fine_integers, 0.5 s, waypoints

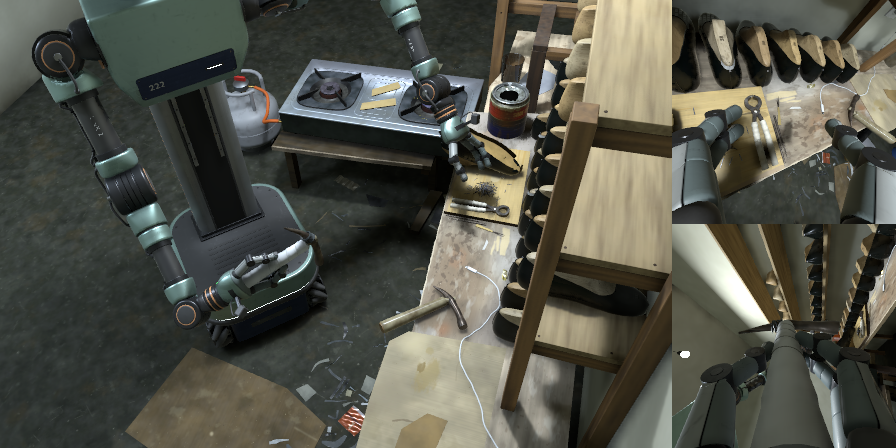R 495 19 226, 11 92 37, 5 37 -93, 18, tips 0 -17 145, 12 20 146, -12 18 147. L 412 606 154, 75 9 -66, 39 -86 32, 92, tips 0 55 146, 12 -53 147, -12 -53 147. Camera 1352 -122 1281, -63 22 -75, 43 90 -10
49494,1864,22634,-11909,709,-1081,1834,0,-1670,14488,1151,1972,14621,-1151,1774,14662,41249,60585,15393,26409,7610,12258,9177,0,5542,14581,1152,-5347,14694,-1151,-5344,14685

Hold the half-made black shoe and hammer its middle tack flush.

49461,1885,22755,-11844,701,-1087,351,0,475,13398,1152,73,13921,-1151,-199,13888,33685,67999,15090,27414,10675,15904,9225,0,5649,14565,1151,-5379,14691,-1151,-5376,14682
